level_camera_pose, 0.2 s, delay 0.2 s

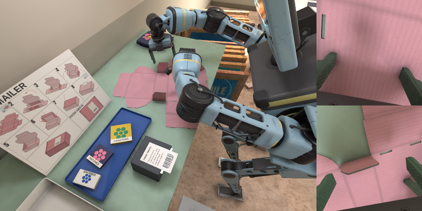R 27 546 829, 24 97 -3, 97 -25 -9, 110. L 118 626 657, -1 100 0, 11 0 99, 99. Base. Camera 641, -1 75 66, 100 2 0
R507636457524597497597475491110 L530656414499600500511500599099 B500500500

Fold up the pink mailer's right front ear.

R512639457524597497597476491110 L530659414499600500511500599099
